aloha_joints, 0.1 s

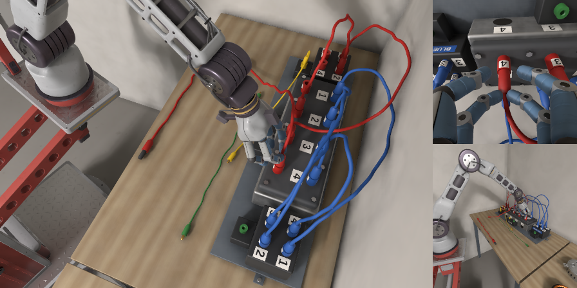R joints 81 28 98 11 24 -106, 428 -674 173, 15 -48 -86, 96 30 1, 33, tips 18 -25 146, 18 24 146, -18 9 144, -18 -11 144. Torso joints 361. Base. Camera 30 -827 852, 41 34 -85, 64 -77 1
[1.409, 0.482, 1.716, 0.184, 0.425, -1.854, 0.26, 0.018, -0.025, 0.146, 0.018, 0.024, 0.146, -0.018, 0.009, 0.144, -0.018, -0.011, 0.144, 0.361, 0.000, 0.000, 0.000]

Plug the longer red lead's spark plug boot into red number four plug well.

[1.409, 0.479, 1.717, 0.185, 0.426, -1.856, 0.29, 0.018, -0.027, 0.147, 0.018, 0.027, 0.147, -0.018, 0.031, 0.147, -0.018, -0.032, 0.147, 0.361, 0.000, 0.000, 0.000]
